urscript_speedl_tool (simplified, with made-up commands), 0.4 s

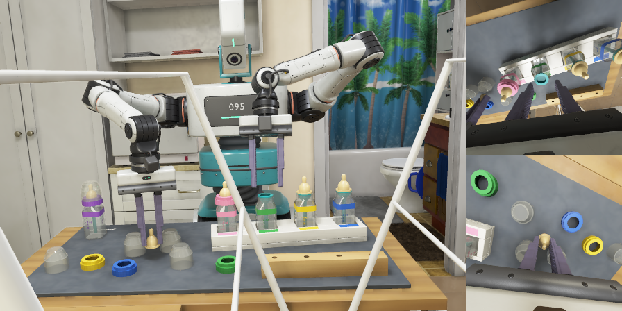R -208 368 969, 0 100 0, -98 0 -22, 25. L 70 266 1047, -4 94 -33, 99 0 -12, 52. Base. Camera 1285, -1 18 98, 100 5 0

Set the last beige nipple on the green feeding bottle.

right: speedl(in_tool([-0.016, -0.141, -0.155, 0.00, 0.00, 0.00]), a=5)
right: rq_move(209)
left: speedl(in_tool([-0.080, 0.122, -0.052, 0.37, 0.27, 1.36]), a=5)
left: rq_move(75)
set_base([0.000, 0.000, 0.000])
